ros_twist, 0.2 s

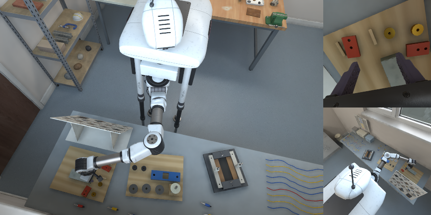R 758 -251 92, 0 0 -100, 99 -15 0, 70. Base. Camera 888 141 1284, -48 -8 -87, -22 98 3

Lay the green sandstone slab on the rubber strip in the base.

twist: {linear: {x: 0.062, y: -0.240, z: -0.040}, angular: {x: 0.01, y: -0.03, z: 0.32}}
gripper: {position: 0.070}
cmd_vel: {linear: {x: 0.000, y: 0.000}, angular: {z: 0.00}}
